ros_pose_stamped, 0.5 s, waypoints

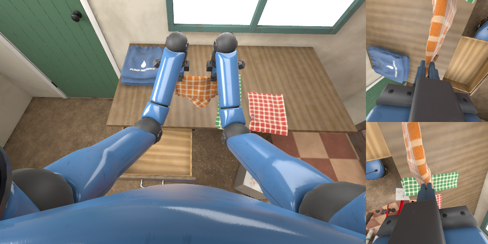R 650 -121 1094, 24 0 -97, 97 2 24, 4. L 647 46 1094, 24 1 -97, -97 -2 -24, 11. Base. Camera 95 3 1670, 47 2 -88, 4 -100 0
right_pose: {position: {x: 0.6497, y: -0.1208, z: 1.0943}, orientation: {x: 0.696, y: 0.708, z: 0.087, w: 0.085}}
right_gripper: {position: 0.0036}
left_pose: {position: {x: 0.6469, y: 0.0456, z: 1.0938}, orientation: {x: -0.708, y: 0.695, z: -0.084, w: 0.088}}
left_gripper: {position: 0.0114}
base: {forward: 0.0000, left: 0.0000, turn_left: 0.000}

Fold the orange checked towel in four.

right_pose: {position: {x: 0.6494, y: -0.1209, z: 1.1311}, orientation: {x: 0.696, y: 0.708, z: 0.087, w: 0.085}}
right_gripper: {position: 0.0016}
left_pose: {position: {x: 0.6467, y: 0.0456, z: 1.1304}, orientation: {x: -0.708, y: 0.695, z: -0.084, w: 0.088}}
left_gripper: {position: 0.0064}
base: {forward: -0.0001, left: 0.0000, turn_left: 0.000}
